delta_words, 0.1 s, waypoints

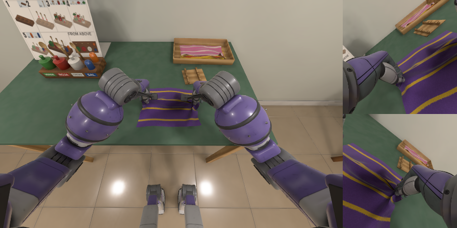R 105 407 299, 0 100 2, 4 -2 100, 0, tips 17 42 126, 22 52 126, 6 48 126, -13 47 122. L -108 406 308, 0 100 2, -4 2 -100, 0, tips 16 -40 125, 19 -53 126, 5 -49 126, -13 -47 122. Base. Head 0 60. Camera 451, 0 87 50, 100 0 0

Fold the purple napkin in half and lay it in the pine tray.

R up 7t502533485i497481491m499490494r500501500 L up 7 open 1t503468484i501520491m500511494r500499500 B500500500 E502499
